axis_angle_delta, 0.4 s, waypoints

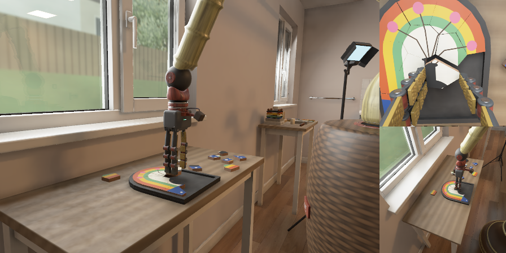R 567 -179 57, 0 0 -100, -23 -97 0, 55. Camera 296 576 289, 29 -95 -13, -96 -30 2

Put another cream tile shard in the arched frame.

position: 0.2 0.1 -0.8; rotation: -0.12 -0.40 -0.91 0.3; gripper: 4.9
